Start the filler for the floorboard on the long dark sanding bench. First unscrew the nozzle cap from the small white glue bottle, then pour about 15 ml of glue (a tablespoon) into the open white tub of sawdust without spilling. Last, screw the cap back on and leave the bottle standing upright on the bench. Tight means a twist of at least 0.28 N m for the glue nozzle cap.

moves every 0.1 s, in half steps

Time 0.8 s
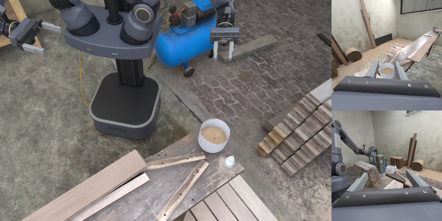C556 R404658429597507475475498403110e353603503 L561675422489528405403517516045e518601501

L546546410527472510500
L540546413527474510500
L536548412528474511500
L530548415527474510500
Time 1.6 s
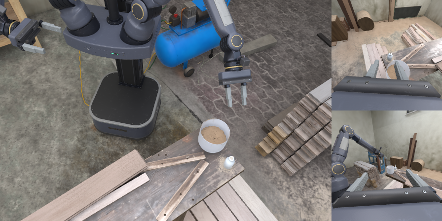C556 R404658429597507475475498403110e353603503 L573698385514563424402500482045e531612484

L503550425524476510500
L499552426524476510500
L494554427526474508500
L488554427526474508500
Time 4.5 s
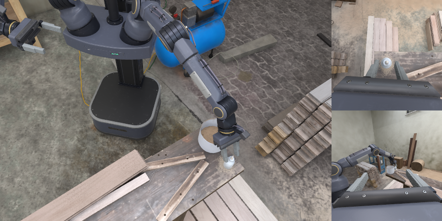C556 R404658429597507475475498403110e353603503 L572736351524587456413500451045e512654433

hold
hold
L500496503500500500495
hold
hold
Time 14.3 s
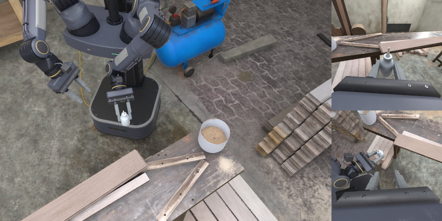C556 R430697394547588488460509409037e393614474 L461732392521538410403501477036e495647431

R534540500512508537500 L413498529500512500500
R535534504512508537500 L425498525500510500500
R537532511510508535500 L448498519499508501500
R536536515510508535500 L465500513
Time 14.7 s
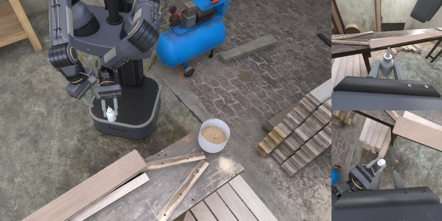C556 R437704395524597494454506411034e411621472 L448732396516538409401500483036e485650429

R536538521510506532500 L479498507500504500500
R530538521507506527500
R523532517504504521500
R516526513503502514500
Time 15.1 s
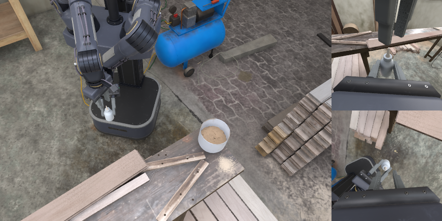C556 R445713398502600499449500414034e424629472 L445732397514538409401500485036e483651429

R506512508501502507500
hold
hold
hold
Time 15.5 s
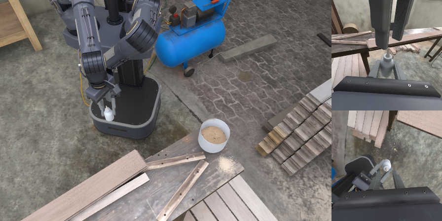C556 R445714399500600500449500414034e426631472 L445732397514538409401500485036e483651429

hold
hold
R499498504
hold
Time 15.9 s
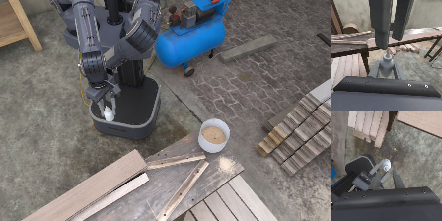C556 R445714399500600500449500414034e426631472 L445732397514538409401500485036e483651429

hold
hold
R497502503500506500500
R497510503500514500500
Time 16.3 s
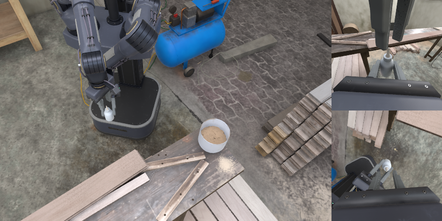C556 R445714399500600500446500416034e426631472 L445732397514538409401500485036e483651429

R500518503500522500500
R500522503500530500500
R499526501500534500500
R499526501499536499500
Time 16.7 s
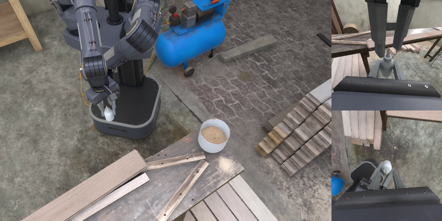C556 R445720399500600500428500430034e428633471 L445732397514538409401500485036e483651429

R497526503500534500500
R499522504500530500500
R499516501500524500500
R499510501500516500500
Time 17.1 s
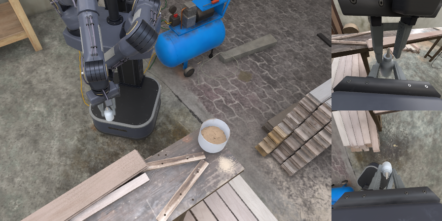C556 R445724399500600500415500447034e430636471 L446732397514538409401500485036e483651429

hold
R499500504
R499498504499500499466
hold
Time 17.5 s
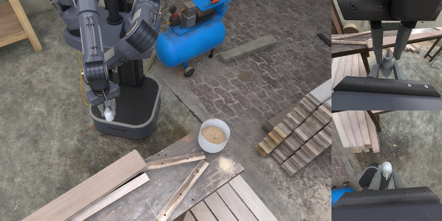C556 R445725399500600500414500448034e430636471 L446732397514538409401500485036e483651429

R499498501
hold
hold
hold
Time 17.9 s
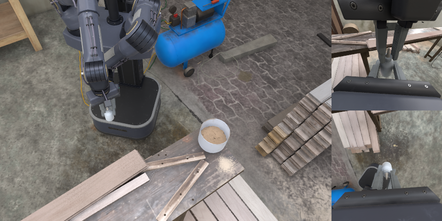C556 R445725399500600500414500448020e430636471 L445732397514538409401500485036e483651429

hold
hold
R499498501500486500500
R499498501500470500500
R497498503499452501500e497500497 L497498503500506500500
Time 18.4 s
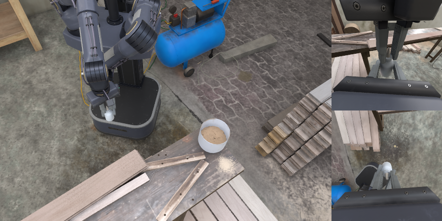C556 R445725399500600500422500437020e429636470 L446732397516538409401500483036e483651429

R497498503500432500500 L497498503500510500500
R500498503500412500500 L497498503500510500500
R499498501500398500500 L499498501500510500500
R500498503500394500500 L499498501499510499500
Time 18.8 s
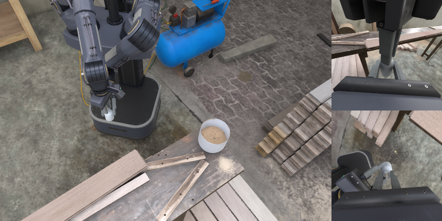C556 R445725399500600500478500402020e426635469 L445732397509538408400500490036e485650429

R500498503500392500500 L499498501499508499500
R499498504500394500500 L496498501500508500500
R499498504500394500500 L497498500500508500500
R501498504500392500500 L499498501501506499500
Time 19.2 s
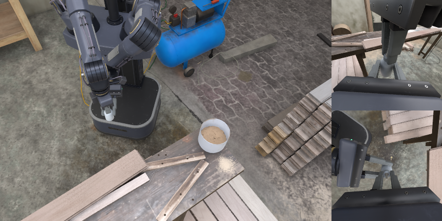C556 R445725399500600500555500416020e421633467 L445732397503538408400500496036e486649429

R500498503500392500500 L497498500501506499500
R499498504500392500500 L499498499500508500500
R500498506500392500500 L499500499500508500500
R500500506501394501500 L500500500501508499500
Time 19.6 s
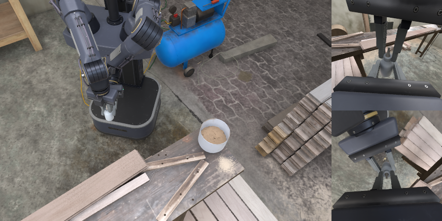C556 R445724399500600500598500482020e415632464 L445732397498538407400500502036e488648430

R497498506501392501500 L499500499501508499500
R497498506500394500500 L499498499501506499500
R497498506500396500500e483502492 L500500500501506499500
R497498506500394500500 L500500500500506500500
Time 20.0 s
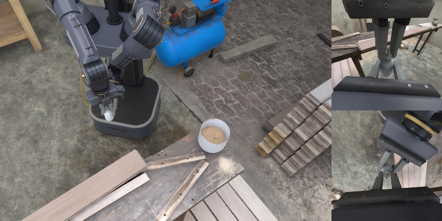C556 R445724399501600500582500558020e410633462 L445732397493538408400501508036e489647430

R499500504500392500500 L501500499501506501500
R497498503500392503500 L501498499503508500500
R496498504499392501500 L501498499501508499500
R496498504500394500500 L500500500500506500500
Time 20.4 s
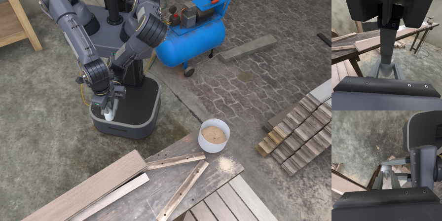C556 R445724399501600500515500599020e405634459 L444732397488538408401501514036e492646431

R496500504500394500500 L500500500500506500500
R497500503500394500500 L501500501501506501500
R497498503499392501500 L501498501501506501500
R496498501499392501500 L500498500500506500500
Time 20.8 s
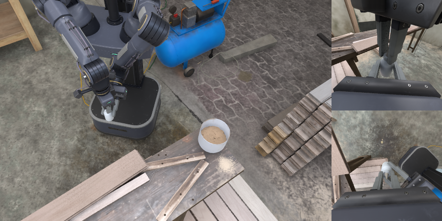C556 R445724399500600500439500579020e400636457 L444732397483538409402500519036e494645431

R496498501500394500500 L500498503500506500500e503494503
R496498501500394500500 L500498503500508500500e501492504
R496496501500392500500 L500498503500508500500e504496504
R499496501500392500500 L500500503500506500500e510500501
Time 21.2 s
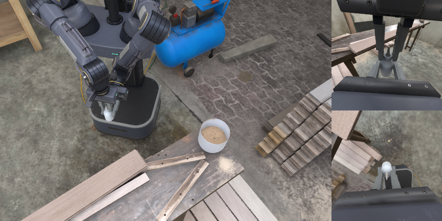C556 R445724399500600500402500521020e396638455 L444732397479538410403501523036e495644432

R499496501500396500500 L500500503500506500500e510500501
R499496501500412500500 L500500503500506500500
R499496501500434500500 L497498503500506500500
R500494503499462499500 L497498503
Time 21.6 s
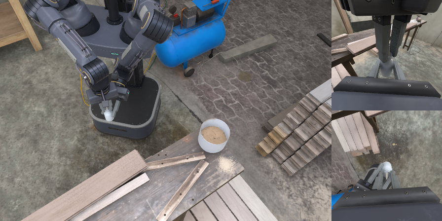C556 R445724399500600500411500455020e393640453 L444732397474539411404500528036e497643433

R499492504
R497494503500498500500
hold
hold
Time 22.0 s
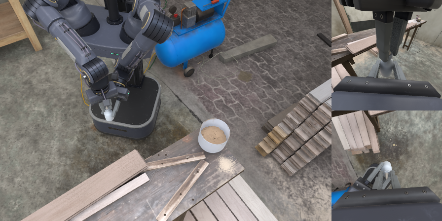C556 R445723399500600500412500452020e393640453 L444732397474539411404500528036e497643433

R500498503
hold
hold
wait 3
R499486501
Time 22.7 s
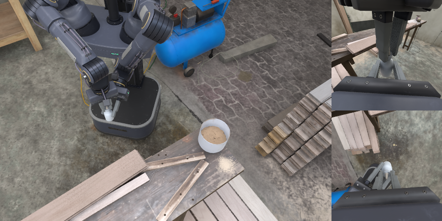C556 R445723399500600500412500453020e393640453 L444732397474539411404500528036e497643433

R499474501 L499498501
R500466503
R499464504 L501496501500498500500
R499466501 L517492500500496500500
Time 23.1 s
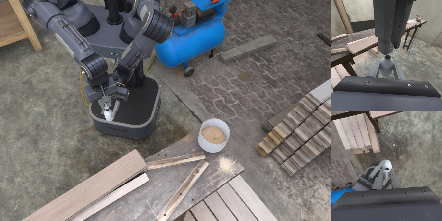C556 R445717399500600500412500453020e393637455 L445732397475539411404500527036e497643433

R499472501 L535488498500492500500
R500484503 L561482495500488500500
L579476494497484500500
L595474492497482500500e548464533
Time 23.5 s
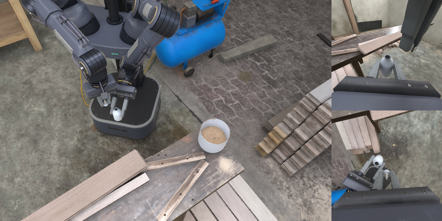C556 R445713399500600500412500453020e393636455 L457729396482538409402500519036e504639437

L603472492500480500500e547456543
L605470490500480500500e546456548
L605470490499480499500
R497498503 L607470490500478497500
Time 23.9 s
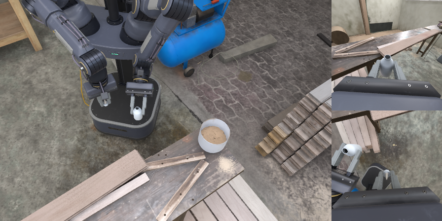C556 R445713399500600500412500453020e393636455 L480723393496538408400500505036e515629447

L606474492501478496500
L609476489501478496500
L609480489501478493500
L609484489503478489500
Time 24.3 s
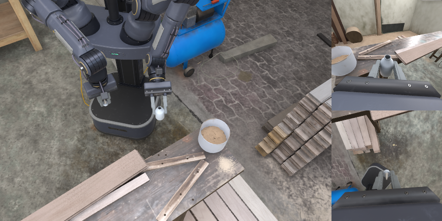C556 R445713399500600500412500453020e393636455 L503718391512539409401504489036e521622457

L612488489504478487500
L610492490503478486500e506490514
L609494489504478484500e501496504
L607496488505478483500e501502499
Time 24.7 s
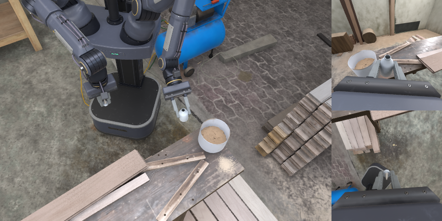C556 R445713399500600500412500453020e393636455 L528717387530539413405514473036e523620461

L610498490507476482500
L610498490507478479500
L607498490507478476500
L590498493511482472500
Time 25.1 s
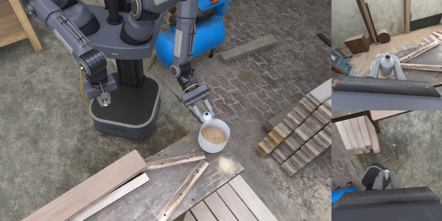C556 R445713399500600500412500453020e393636455 L552717385550537422414530459036e524622459

L568498496514486469500
L541496501515492467500
L524498504517496469500
L511498506517498469500
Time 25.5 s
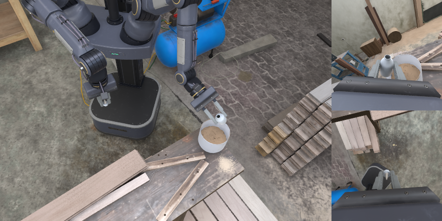C556 R445713399500600500412500453020e392636455 L563717384563532430427554458036e521625454

L506500506518500467500
L503500506518500467500
L503498506518500467500e471518469
L501498504518500467500
